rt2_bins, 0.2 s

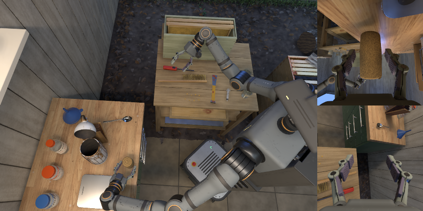R 625 -27 235, 4 75 -66, 63 49 61, 80. L 408 552 59, 38 -67 -64, 87 50 0, 72. Camera 207 504 1207, 29 -26 -92, -66 -75 0

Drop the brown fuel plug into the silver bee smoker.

0 128 128 128 128 128 128 63 132 122 122 128 128 128 82
